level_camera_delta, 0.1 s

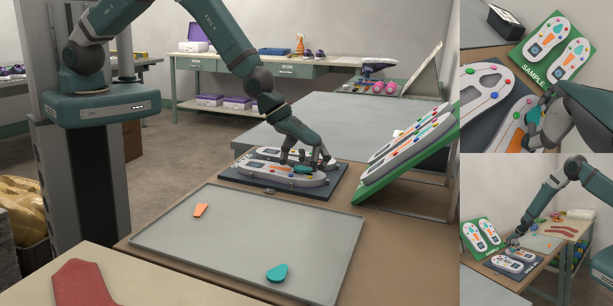R 178 349 851, 1 100 1, 91 0 -42, 26, tips 16 19 106, 16 76 108, 6 44 67. Camera 388, 0 34 94, 100 0 0

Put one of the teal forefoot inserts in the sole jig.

R499502500499498500485t500502500i500497499m500499500
